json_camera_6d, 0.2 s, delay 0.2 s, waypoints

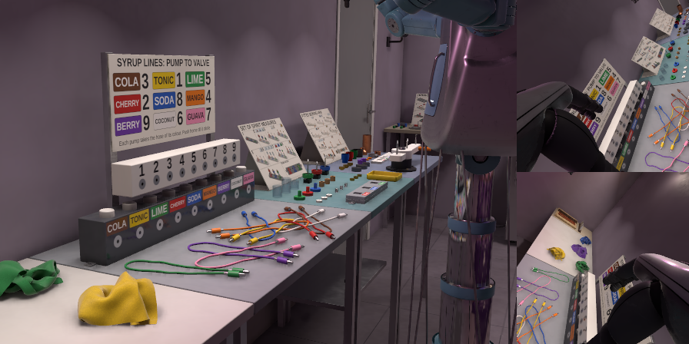R 258 -575 1984, -12 99 3, -73 -7 -68, 96, tips 15 -12 123, 21 106 124, 4 106 125. L 105 -445 1270, -5 93 36, 40 35 -85, 96, tips 15 12 123, 21 -106 124, 4 -106 125. Base. Camera 520, 0 -98 -18
{"right": {"position": [0.258, -0.575, 1.984], "rotation": [0.675, 0.102, -0.731, -0.728, -0.070, -0.682], "gripper": 0.096, "thumb": [0.015, -0.012, 0.123], "index": [0.021, 0.106, 0.124], "middle": [0.004, 0.106, 0.125]}, "left": {"position": [0.105, -0.445, 1.270], "rotation": [0.915, -0.105, 0.389, 0.400, 0.350, -0.847], "gripper": 0.096, "thumb": [0.015, 0.012, 0.123], "index": [0.021, -0.106, 0.124], "middle": [0.004, -0.106, 0.125]}, "base": [0.000, 0.000, 0.000]}

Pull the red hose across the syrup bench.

{"right": {"position": [0.258, -0.545, 1.989], "rotation": [0.675, 0.101, -0.731, -0.728, -0.068, -0.682], "gripper": 0.096, "thumb": [0.015, -0.012, 0.123], "index": [0.021, 0.106, 0.124], "middle": [0.004, 0.106, 0.125]}, "left": {"position": [0.105, -0.415, 1.276], "rotation": [0.913, -0.106, 0.393, 0.404, 0.350, -0.845], "gripper": 0.096, "thumb": [0.015, 0.012, 0.123], "index": [0.021, -0.106, 0.124], "middle": [0.004, -0.106, 0.125]}, "base": [0.000, 0.000, 0.000]}
